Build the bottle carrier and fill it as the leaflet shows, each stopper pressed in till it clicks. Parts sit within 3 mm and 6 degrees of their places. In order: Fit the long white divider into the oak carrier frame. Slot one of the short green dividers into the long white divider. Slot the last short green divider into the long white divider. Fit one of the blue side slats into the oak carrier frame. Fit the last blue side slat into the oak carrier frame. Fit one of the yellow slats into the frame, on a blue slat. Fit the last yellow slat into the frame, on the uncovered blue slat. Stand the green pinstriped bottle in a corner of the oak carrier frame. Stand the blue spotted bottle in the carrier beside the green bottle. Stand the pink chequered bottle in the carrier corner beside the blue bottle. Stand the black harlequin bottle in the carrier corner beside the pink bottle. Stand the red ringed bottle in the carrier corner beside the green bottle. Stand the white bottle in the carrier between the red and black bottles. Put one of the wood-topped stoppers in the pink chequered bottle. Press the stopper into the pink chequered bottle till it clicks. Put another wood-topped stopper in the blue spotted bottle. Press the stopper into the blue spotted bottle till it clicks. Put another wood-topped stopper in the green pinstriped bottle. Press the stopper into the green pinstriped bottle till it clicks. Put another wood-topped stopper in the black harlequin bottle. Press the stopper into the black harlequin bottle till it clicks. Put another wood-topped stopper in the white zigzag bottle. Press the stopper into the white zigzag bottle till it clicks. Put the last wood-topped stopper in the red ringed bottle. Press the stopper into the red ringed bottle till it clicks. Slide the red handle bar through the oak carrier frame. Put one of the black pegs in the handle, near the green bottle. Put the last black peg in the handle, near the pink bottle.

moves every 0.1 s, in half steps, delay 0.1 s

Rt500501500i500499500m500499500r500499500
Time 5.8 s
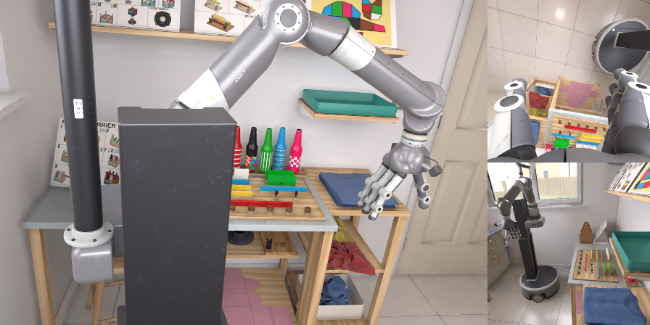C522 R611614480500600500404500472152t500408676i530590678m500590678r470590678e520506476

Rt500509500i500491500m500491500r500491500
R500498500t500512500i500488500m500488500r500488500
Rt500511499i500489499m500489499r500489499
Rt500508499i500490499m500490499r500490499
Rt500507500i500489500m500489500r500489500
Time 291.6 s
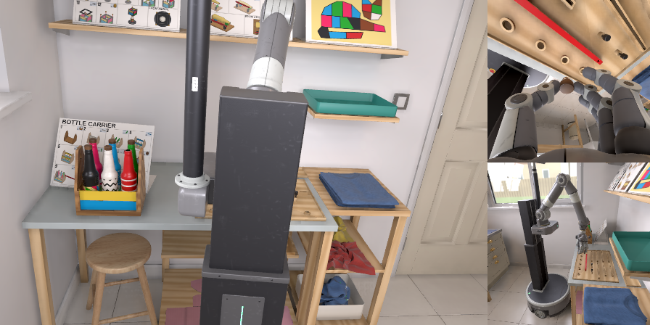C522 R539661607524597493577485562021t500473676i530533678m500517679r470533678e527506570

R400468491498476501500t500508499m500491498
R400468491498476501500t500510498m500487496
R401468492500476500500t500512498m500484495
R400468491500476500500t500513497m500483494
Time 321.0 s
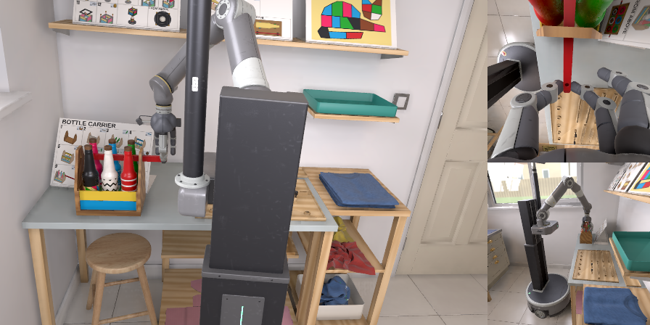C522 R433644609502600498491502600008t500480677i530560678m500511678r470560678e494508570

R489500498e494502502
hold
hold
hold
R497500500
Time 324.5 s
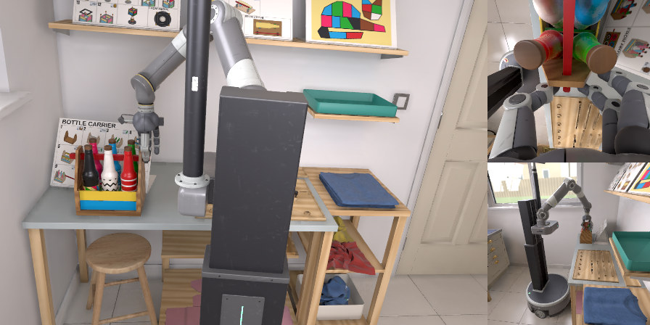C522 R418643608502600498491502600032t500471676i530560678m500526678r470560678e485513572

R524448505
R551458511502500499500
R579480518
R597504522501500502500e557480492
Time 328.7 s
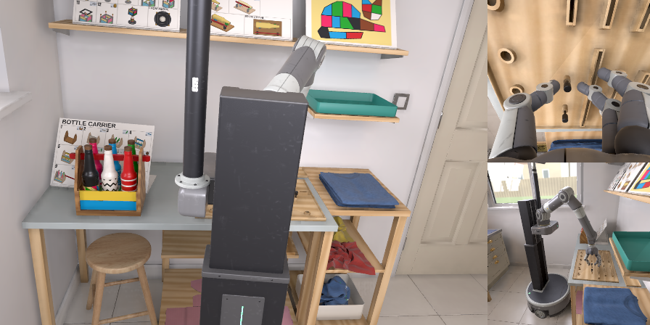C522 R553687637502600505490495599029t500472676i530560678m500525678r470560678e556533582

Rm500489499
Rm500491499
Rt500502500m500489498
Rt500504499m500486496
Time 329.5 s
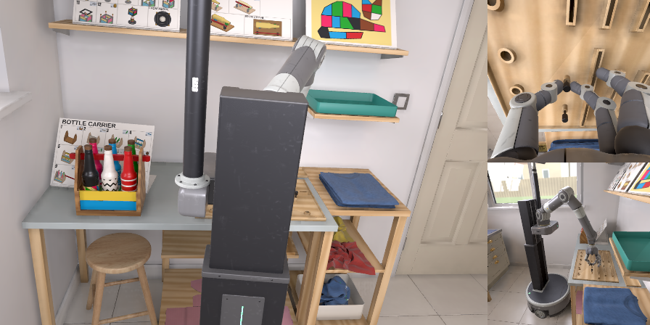C522 R554687637502600506490495599009t500479677i530557678m500511678r470557678e556533582

hold
R500498500
R500490500
R500478500
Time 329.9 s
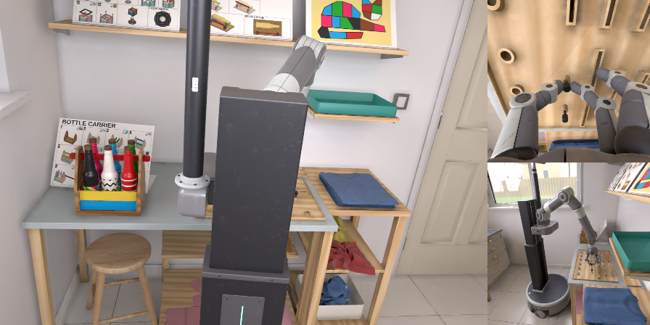C522 R554687637502600505490495599009t500479676i530557678m500511678r470557678e556533582

R500464500
R496452498
R482440496
R464432492
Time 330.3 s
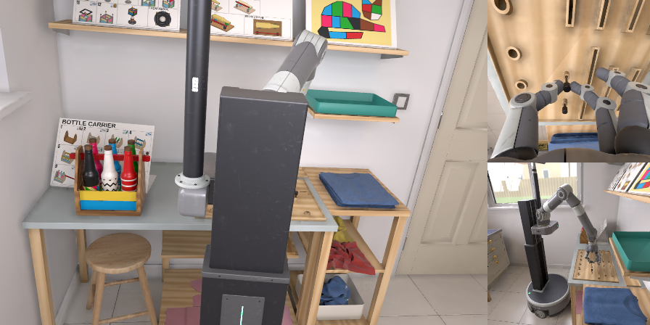C522 R553679637502600506490494599009t500479676i530557678m500511678r470557678e556528578

R440432488
R421440482
R410448481
R407452480
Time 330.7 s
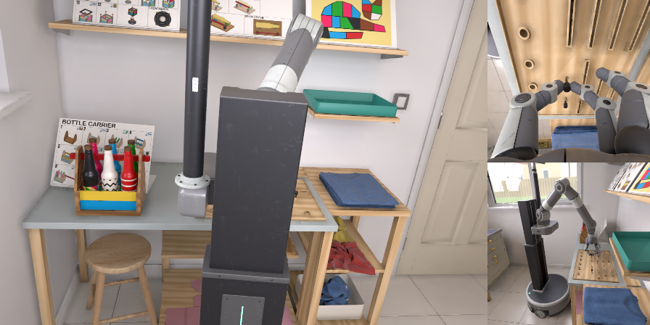C522 R541665635502600506490494599009t500479676i530557678m500511678r470557678e548516573

R406456479e455464481
R406458479
R406460479
R403462478
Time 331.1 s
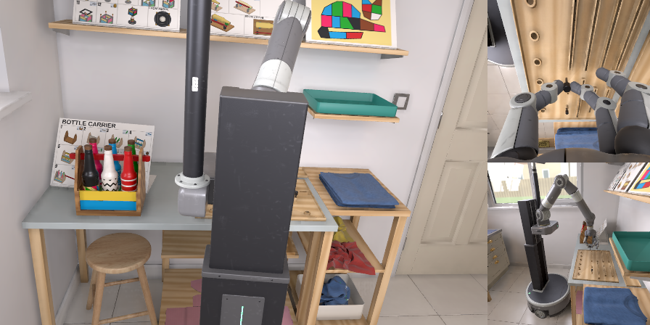C522 R520654630502600506490494599009t500479676i530557678m500511678r470557678e536507568

R403462478498500501500
R406462479
R404462480
R403462478
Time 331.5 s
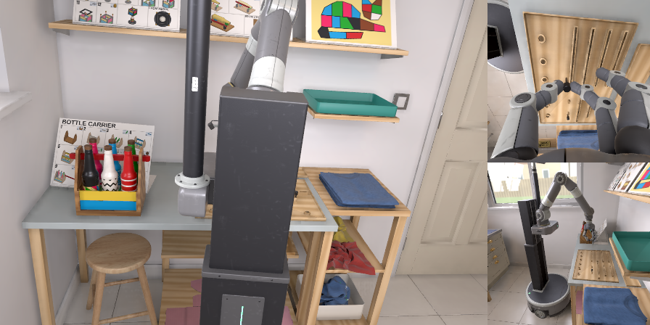C522 R499646625502600506490495599009t500479676i530557678m500511678r470557678e525501564

R403462478
R404462480
R403462478e470494490
R403462478
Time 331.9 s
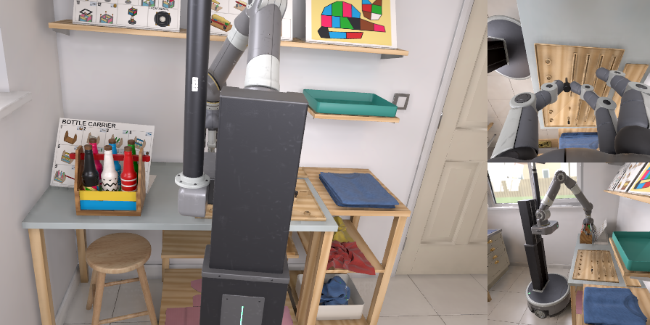C522 R477637621502600506490495599009t500479676i530557678m500511678r470557678e515498560

R404464480
R403464478
R403464478
R403466478
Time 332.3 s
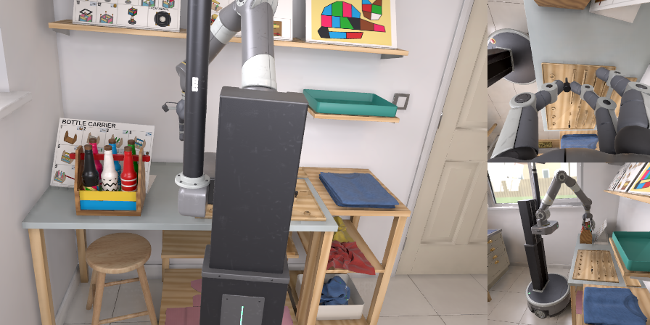C522 R455629616502600505490495599009t500479676i530557678m500511678r470557678e508497558

R401470479
R400472478
R399478476
R403488478
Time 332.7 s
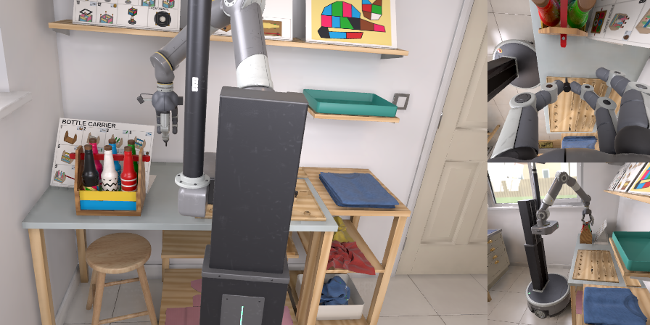C522 R433622611502600505490495599009t500479676i530557678m500511678r470557678e498498558

R428508484
R457528490
R482536496500500503500
R497532500
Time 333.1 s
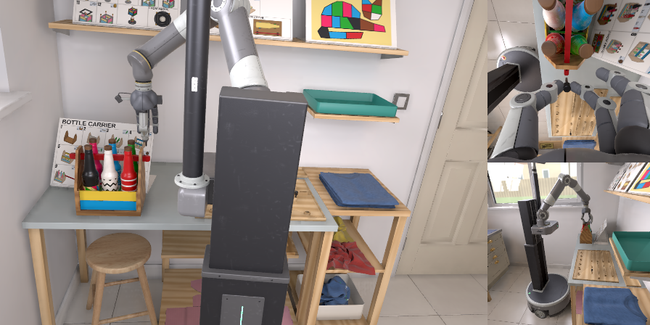C522 R417623607502600505490495599009t500479676i530557678m500511678r470557678e489503562

R502520499e502508513
R500508500
hold
hold
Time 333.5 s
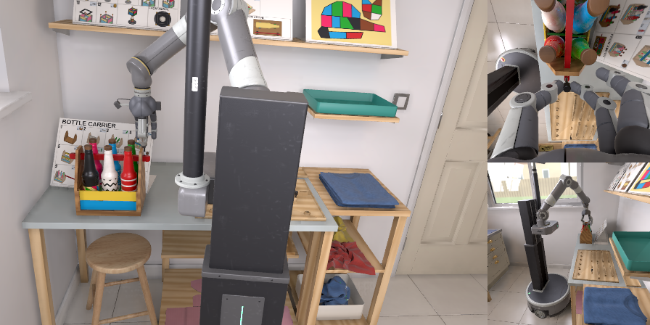C522 R416628607501600505490495599009t500479676i530557678m500511678r470557678e488505564

hold
R504510502499500506500
R508518504497500512500
R507518502498500511500
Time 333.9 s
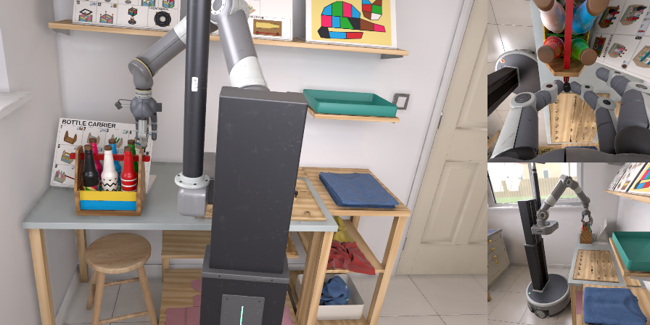C522 R416630607498600504490495599009t500479676i530557678m500511678r470557678e489505565

R503514500
R499514498
R500512500
R501508502
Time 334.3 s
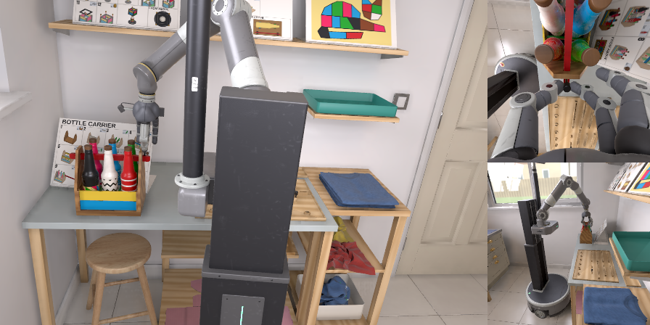C522 R417633607495600504490495599009t500479676i530557678m500511678r470557678e491506566

hold
R500500500
hold
hold
R497504500500500490500
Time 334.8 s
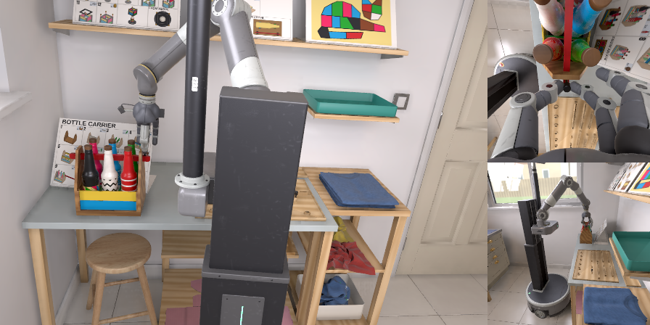C522 R417634608495600504490495599009t500479676i530557678m500511678r470557678e491506567

R497510500502500483500
R496520498502500486500
R499524498
R500522500t500502500m500496498
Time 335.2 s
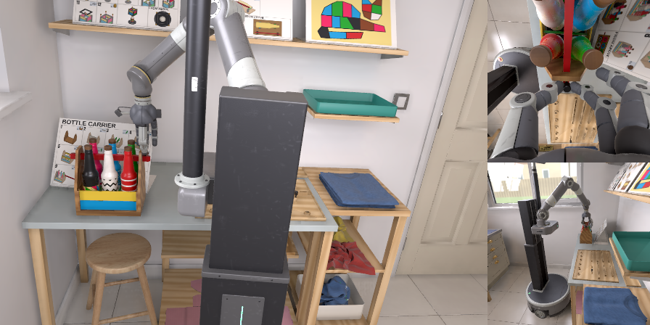C522 R417636608503600505490496599009t500479676i530557678m500512678r470557678e485509567

R497520500t500504499m500493496
R499512498t500506499m500490495
R499504498t500508498m500487493
R497502500t500510497m500483492
